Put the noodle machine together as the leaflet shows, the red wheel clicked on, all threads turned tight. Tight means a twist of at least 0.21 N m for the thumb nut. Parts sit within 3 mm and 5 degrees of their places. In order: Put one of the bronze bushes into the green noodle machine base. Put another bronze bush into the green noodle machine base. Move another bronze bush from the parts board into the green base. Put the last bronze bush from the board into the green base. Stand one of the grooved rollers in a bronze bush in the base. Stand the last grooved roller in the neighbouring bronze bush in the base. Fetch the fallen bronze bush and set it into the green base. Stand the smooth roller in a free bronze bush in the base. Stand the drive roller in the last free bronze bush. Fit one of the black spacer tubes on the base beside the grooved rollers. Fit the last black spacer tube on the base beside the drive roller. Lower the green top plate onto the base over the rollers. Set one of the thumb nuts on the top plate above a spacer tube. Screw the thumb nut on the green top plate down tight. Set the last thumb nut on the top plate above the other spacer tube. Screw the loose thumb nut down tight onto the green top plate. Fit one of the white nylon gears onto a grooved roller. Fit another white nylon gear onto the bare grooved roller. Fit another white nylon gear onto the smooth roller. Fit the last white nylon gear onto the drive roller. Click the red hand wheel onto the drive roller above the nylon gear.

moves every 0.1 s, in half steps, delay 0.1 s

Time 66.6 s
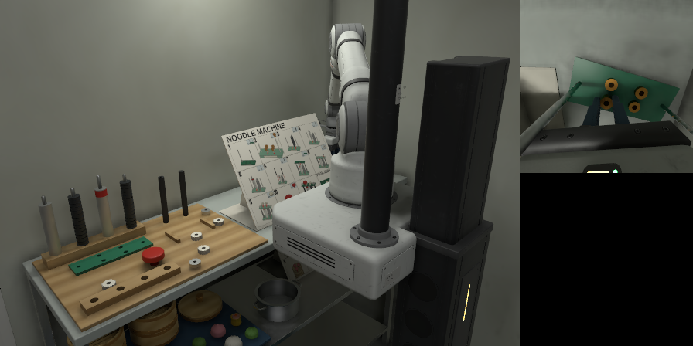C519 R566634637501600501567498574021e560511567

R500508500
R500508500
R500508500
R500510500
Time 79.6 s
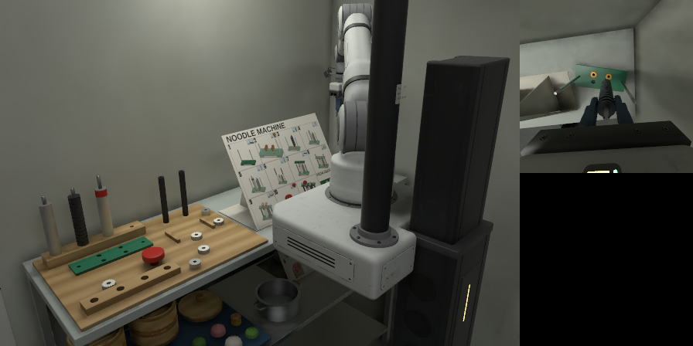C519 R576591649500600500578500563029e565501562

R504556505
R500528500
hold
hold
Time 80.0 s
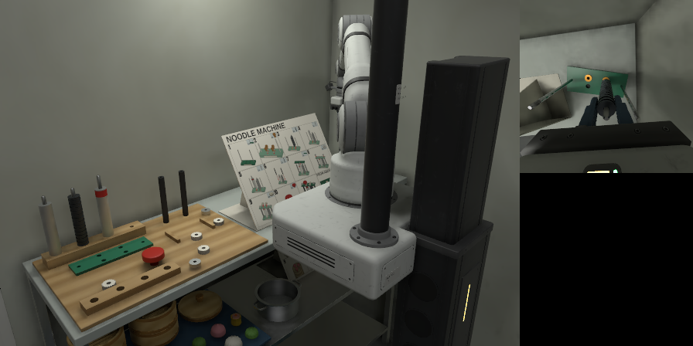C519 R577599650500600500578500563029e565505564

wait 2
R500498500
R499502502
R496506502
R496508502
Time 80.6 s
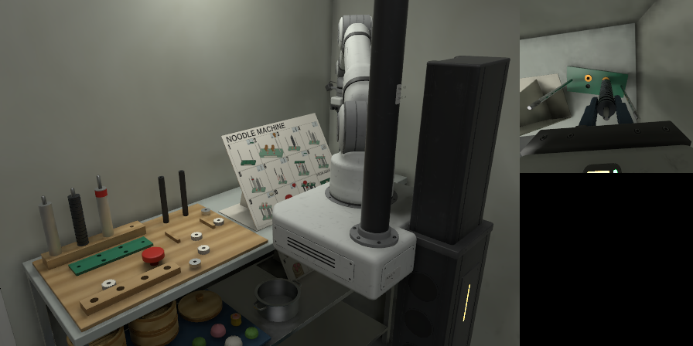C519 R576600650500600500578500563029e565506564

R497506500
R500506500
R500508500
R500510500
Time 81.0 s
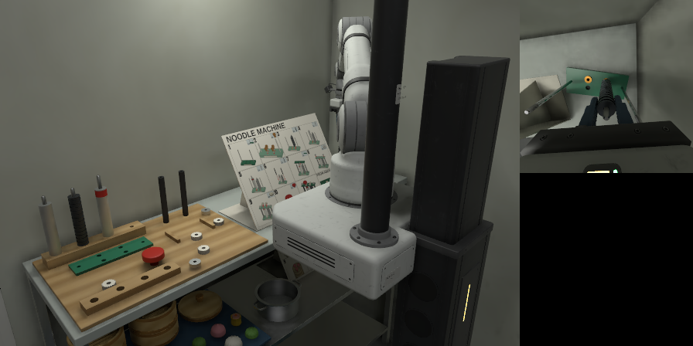C519 R576601651500600501578500563029e565507565

R500510500
R498508499
R501506498
R501508498
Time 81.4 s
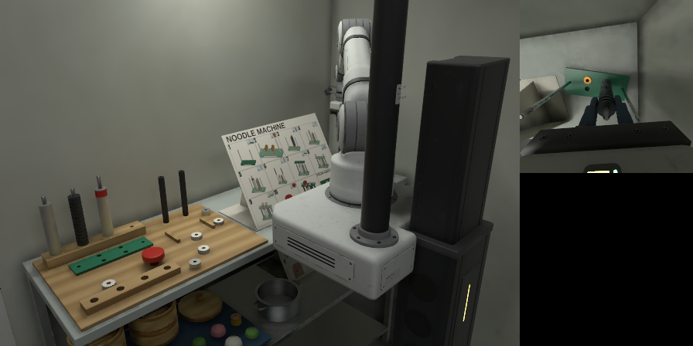C519 R576604651500600501578500563029e565508565

R500508500
R500508500
R500506500
R501504498
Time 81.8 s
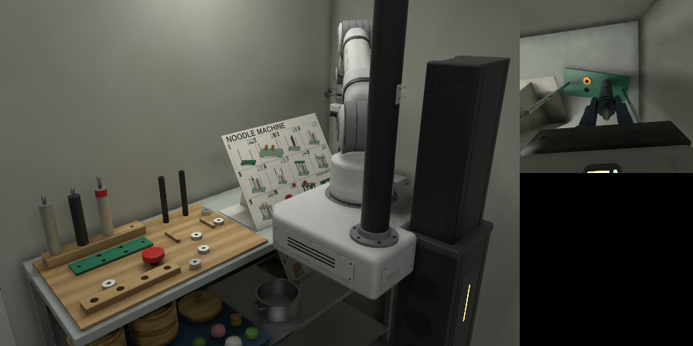C519 R576606651500600500578500563029e565509566

hold
R500500500
hold
R500500500500500500510
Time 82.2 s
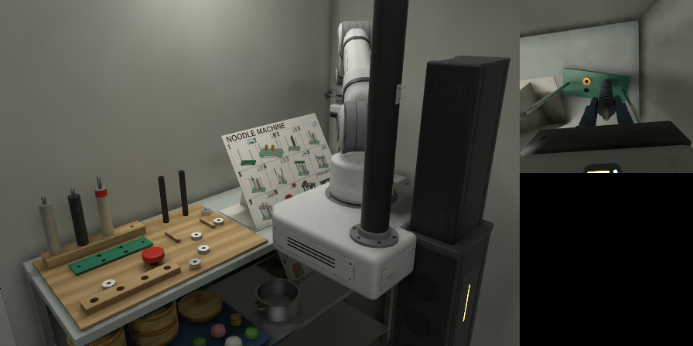C519 R576606651500600500578500563029e565509566

R498502499500500500509
hold
hold
hold
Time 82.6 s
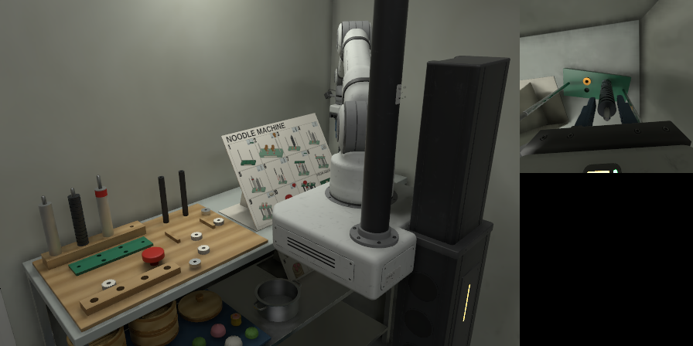C519 R576607651500600500578500563038e565509566

R501482498
R501456498
R497422498
R490398493
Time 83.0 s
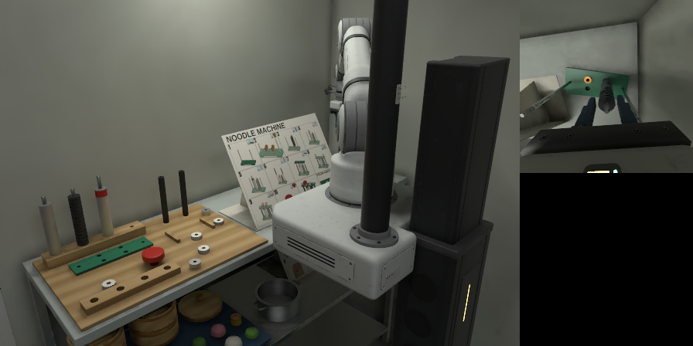C519 R576598650500600500578500563038e565505564

R469388478
R445396457
R425408443
R415420433
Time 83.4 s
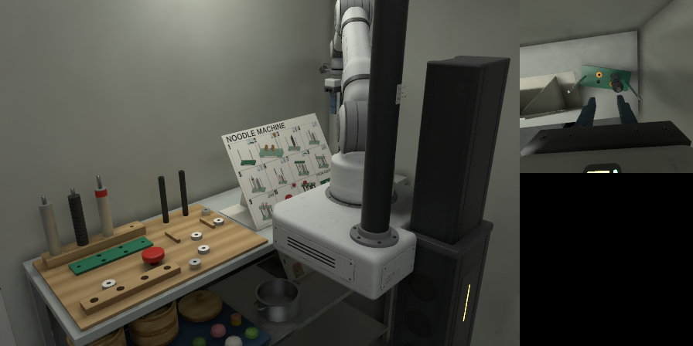C519 R566576643500600501578500563038e559488554

R407438427499502502500
R399460424499502502504
R395480421
R393494419
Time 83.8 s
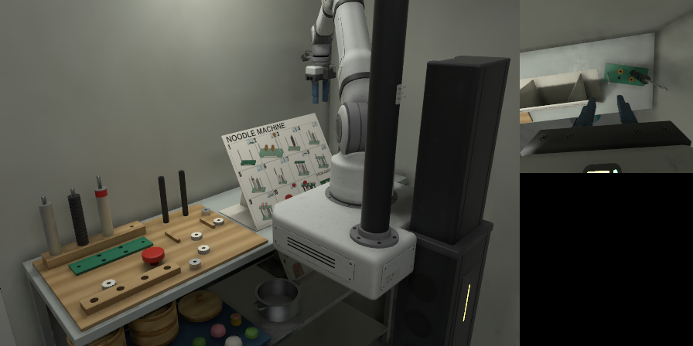C519 R545567627500600501578500562039e550474540

R392502417
R391504418
R391506418
R393506419499502502500
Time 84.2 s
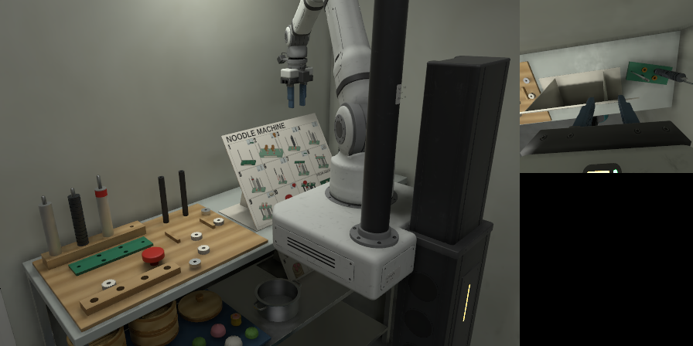C519 R522567610500600501578500562042e541466528

R393508419
R393508419
R393510419
R393510419
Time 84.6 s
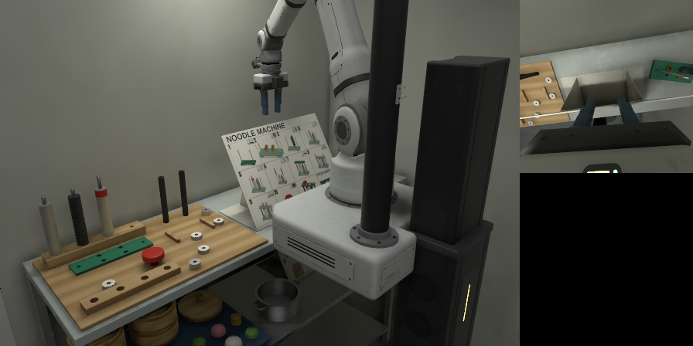C519 R499569593500600500579500561042e533463519

R393508419
R392508421500502500500
R391510418
R391510418
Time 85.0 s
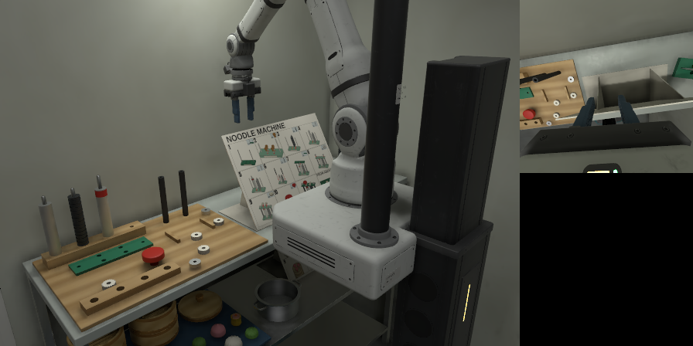C519 R476571575500600501580500560042e525462512

R393510419
R392508421
R392508421
R392510421499502502500
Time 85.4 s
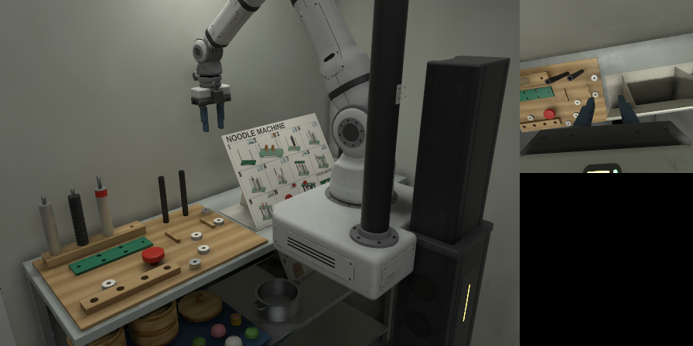C519 R453573558500600501580500560042e514464507

R392510421
R392508421
R390508420
R391510418
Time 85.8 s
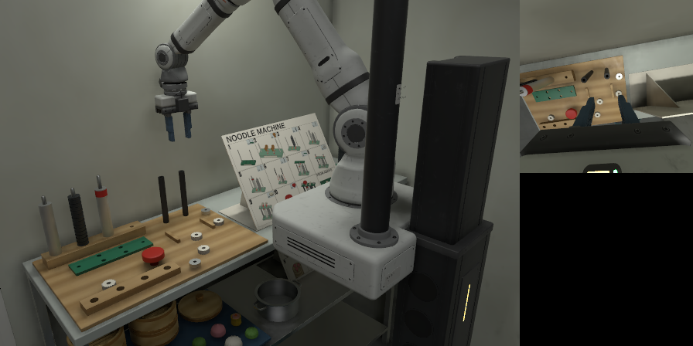C519 R428575539500600500580500560042e502469503

R393510419
R392508421
R392508421499502502500
R390510420
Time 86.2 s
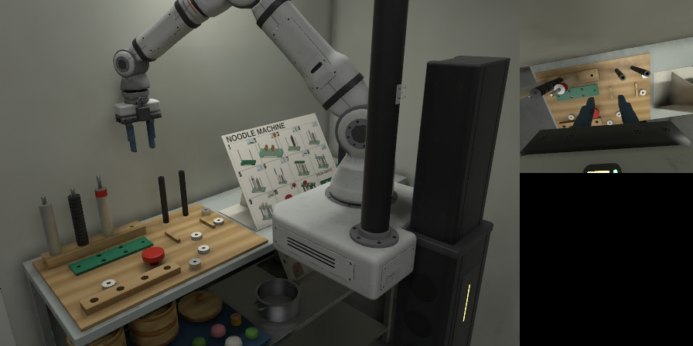C519 R408577524500600500581500559042e488478497

R391510418
R393510419
R398514423
R403520429500502500500
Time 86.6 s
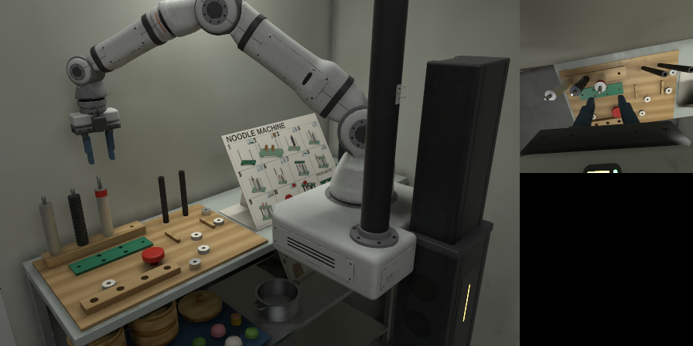C519 R385580507500600500581500559042e473493491

R424532445
R450550463
R476556482
R491554496
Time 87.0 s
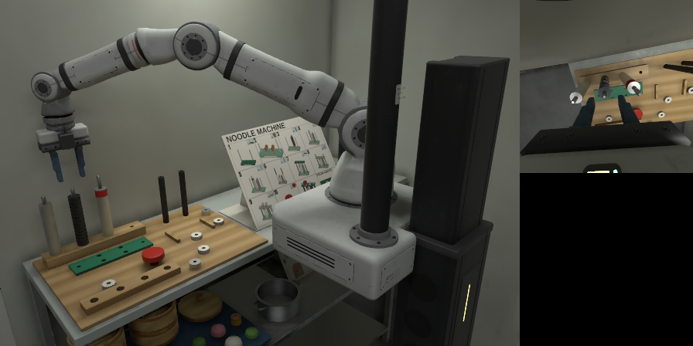C519 R374589498501600500581499558042e463508487

R497538500
R500516500
hold
hold
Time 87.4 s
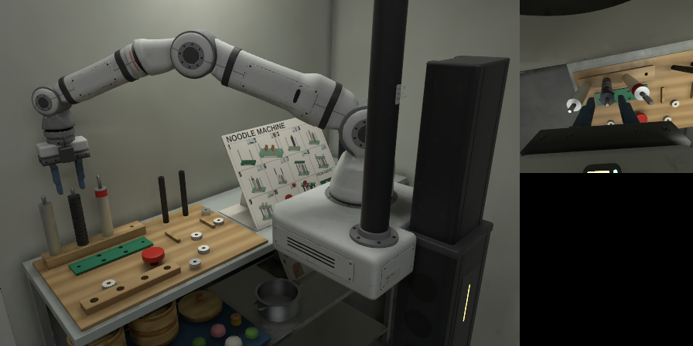C519 R373594498500600500581500558042e462510487

R500502500
R504518498
R507534498
R505542496
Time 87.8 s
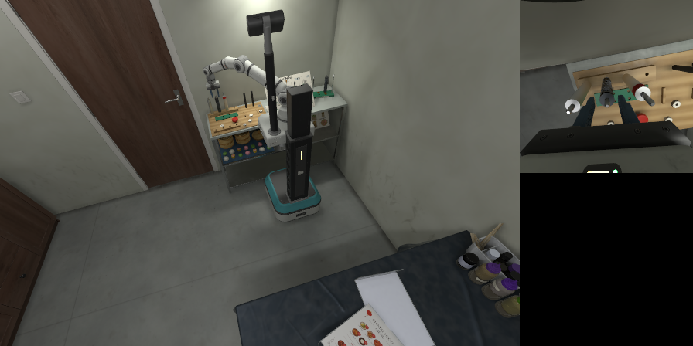C548 R374761711500600500599500517042e448674662

R500540498
R500530500
R500516500
R500506500
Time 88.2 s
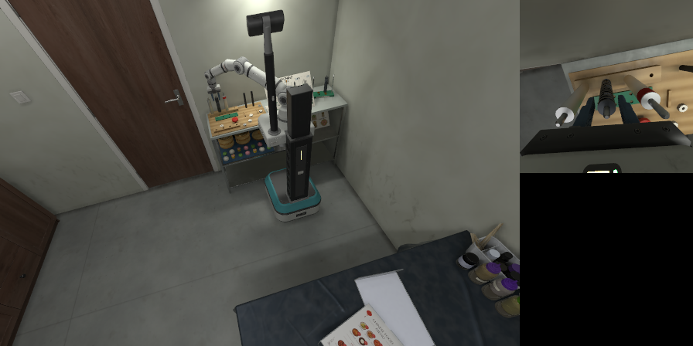C548 R374768711500600500599500517042e447677662

hold
R500500500500500500460
R502500500500500500460
R502500498500500500460
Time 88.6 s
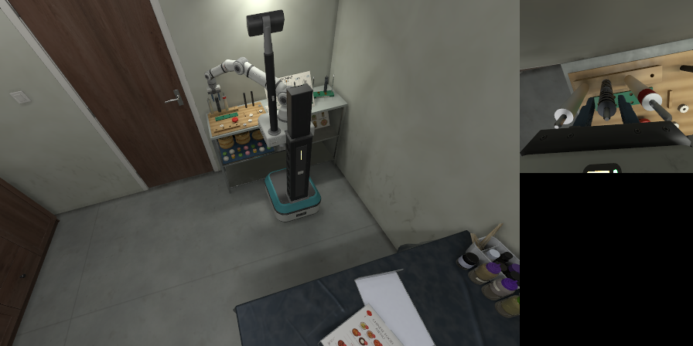C548 R374768711500600500599500517035e447677663

R500498500500500500465
hold
hold
R500496498
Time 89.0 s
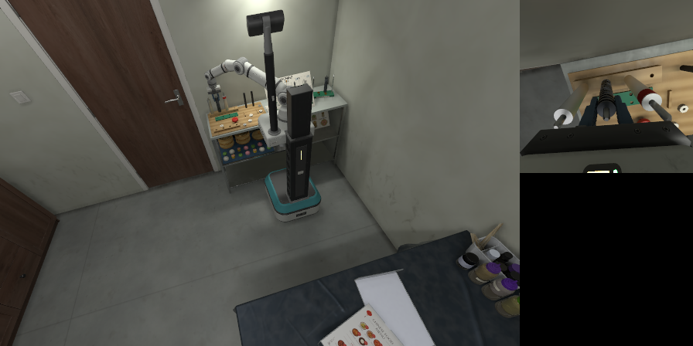C548 R374768711500600500599500517029e447677663

R500486498
R500472500
R500464500
R500464500
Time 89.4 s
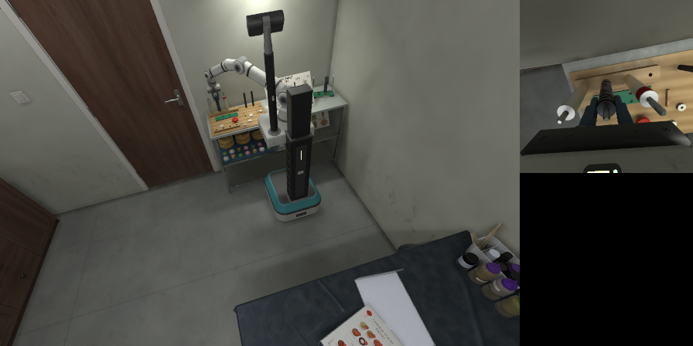C548 R374763711500600500599500517029e448675662

R500464500
R500466500
R500480500
R500492498
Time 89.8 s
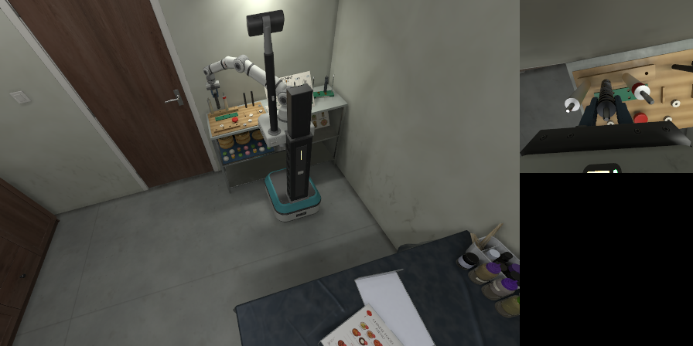C548 R374758711500600500599500517029e449673661

hold
hold
R502470500
R502440500
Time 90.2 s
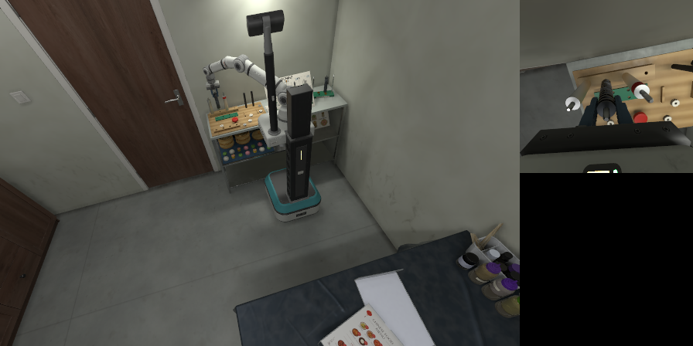C548 R374755711500600500599500517029e449672661

R500404500
R500384498
R502368500
R510366500
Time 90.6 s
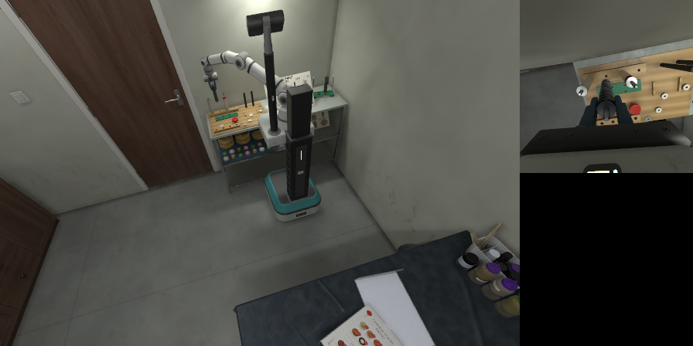C548 R374730711500600500599500517029e452666660

R528372503
R550388507
R583418513500502500500
R611448515
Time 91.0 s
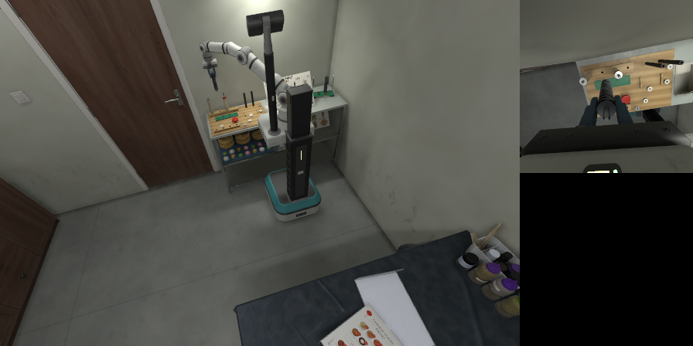C548 R387710713500600500599500516029e460653658

R629470517500502500500
R635478520500502500500
R635484520500502500500
R635484520500502500500
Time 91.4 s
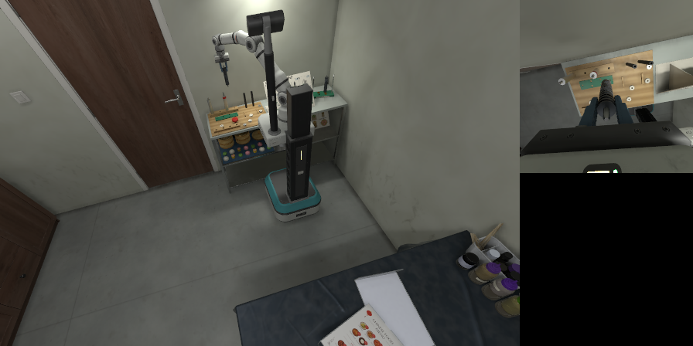C548 R412706716499600500599501515029e480635653

R635484518500504500500
R635482518
R635482520500502498500
R635482520500502498500
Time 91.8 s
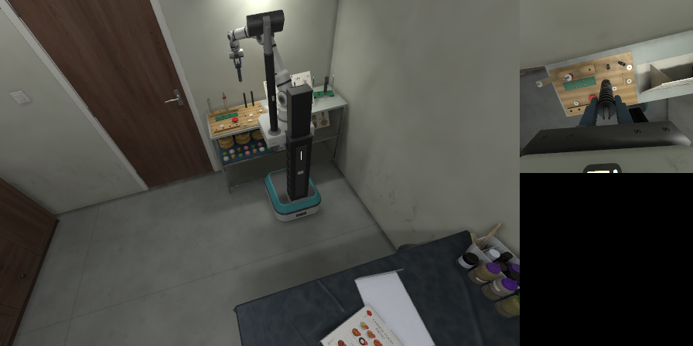C548 R444703721499600500599501513029e497625648

R635484520
R635484520498502500500
R635482520
R634482522500504498500
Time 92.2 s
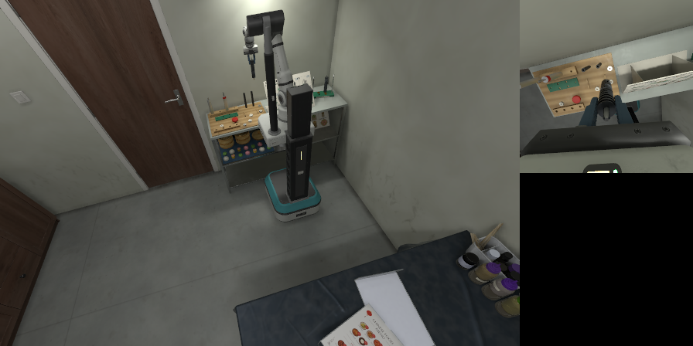C548 R469700724499600499599501512029e510620643

R634482522
R634484522500502498500
R634486522500502500500
R634488522
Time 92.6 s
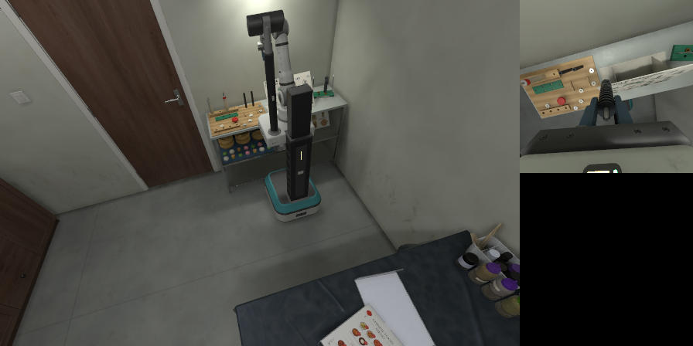C548 R497697729499600500600501509029e519618639

R634488522500502498500
R636490522500504498500
R636494524
R636496524
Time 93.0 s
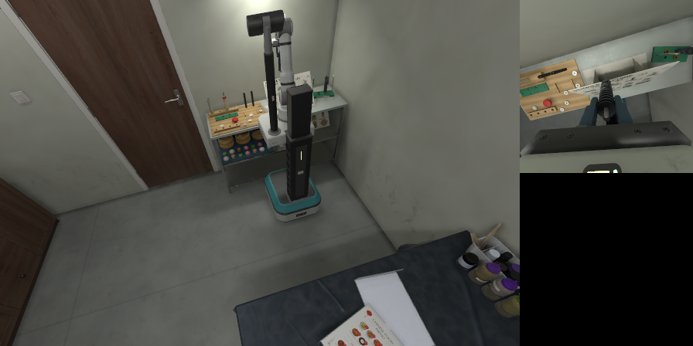C548 R529696733499600500600501507029e525619641

R636498522500502498500
R636498522500504498500
R636498522
R638498524498502500500
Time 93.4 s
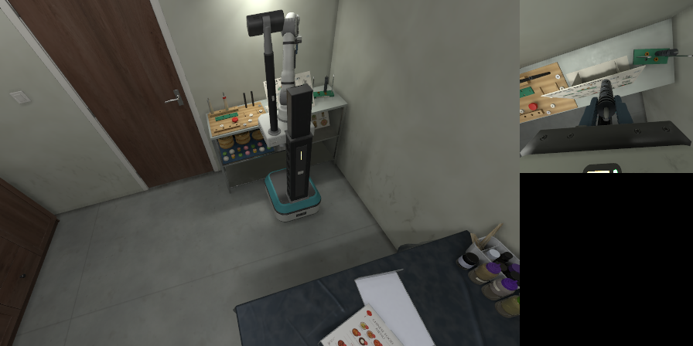C548 R554695737499600500600501506029e533621647

R638500524
R638502524500502498500
R636510524500504498500
R630524523
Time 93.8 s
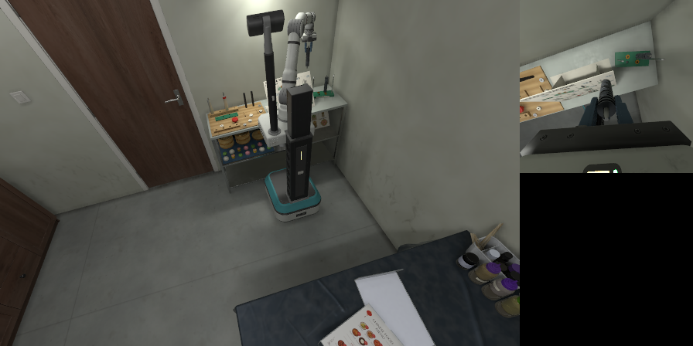C548 R583696741499600500600501504029e545627656

R622552521500502500500
R610576519
R600592518500502498500
R595598517
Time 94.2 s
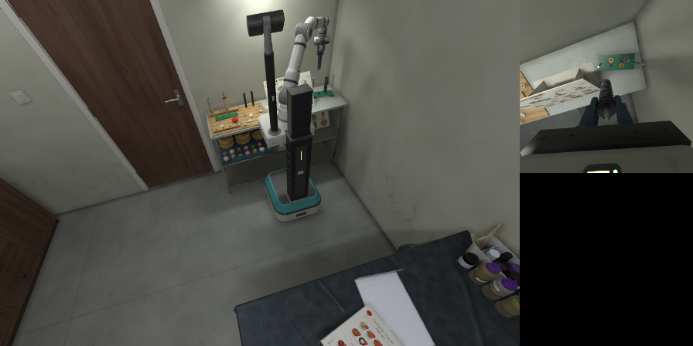C548 R606711745499600500600501503029e559637666

R586604517
R576610515502502500500
R552622515
R528628513
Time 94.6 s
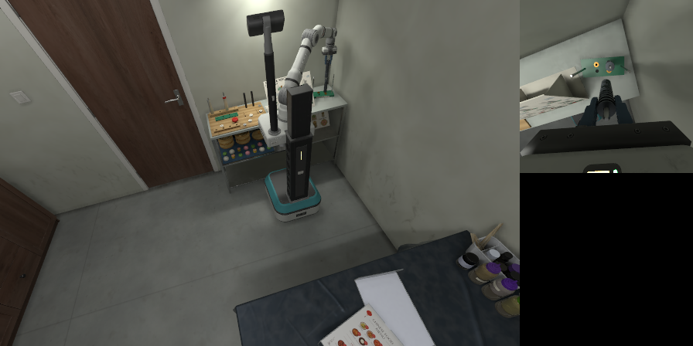C548 R622734748499600500600501501029e570650674

R508624512
R501612508
R499586506
R499560504
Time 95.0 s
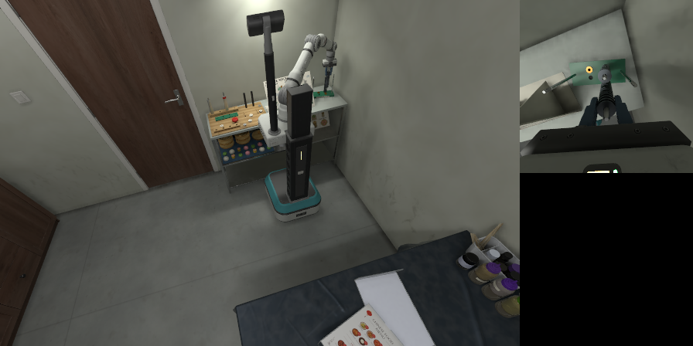C548 R623758749499600500600501501029e574660680

R498528502
R498508500
hold
hold
R500500502
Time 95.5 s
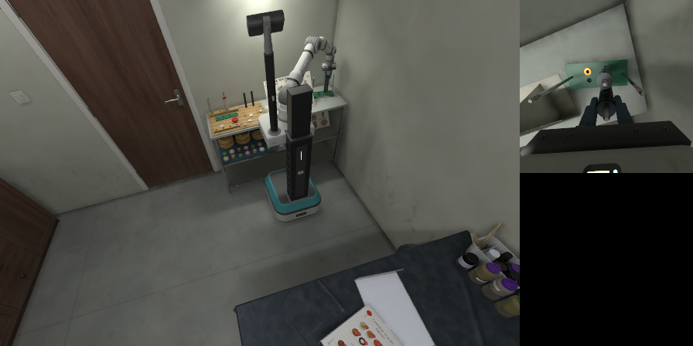C548 R623762750499600500600501501029e575662681

R499502504
R497504504498500498500
R497506504
R497506504
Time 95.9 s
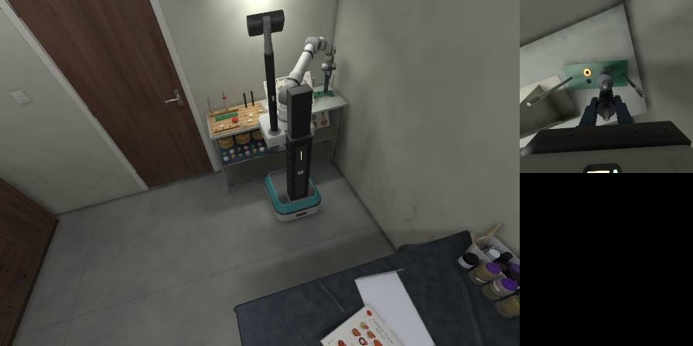C548 R623763750500600500600500501029e574663682

R500508502
R500508500
R500508500
R500508500
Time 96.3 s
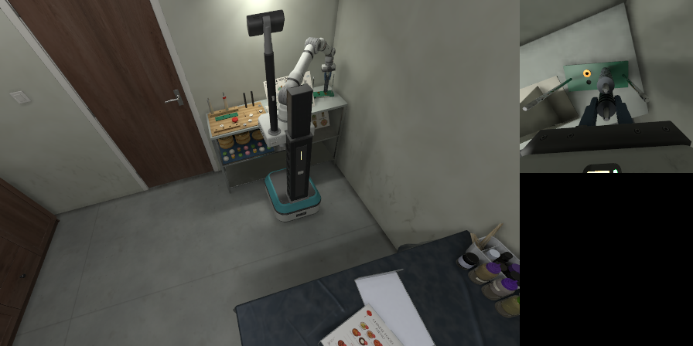C548 R623765751500600500600500501029e575664682

R500510498
R500510498
R500508498
R500508500
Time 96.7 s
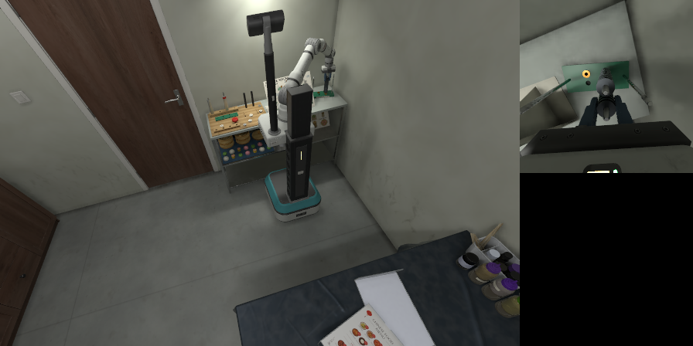C548 R623767751500600500600500501029e575665683

R500510500
R500510500
R500508500
R500504500
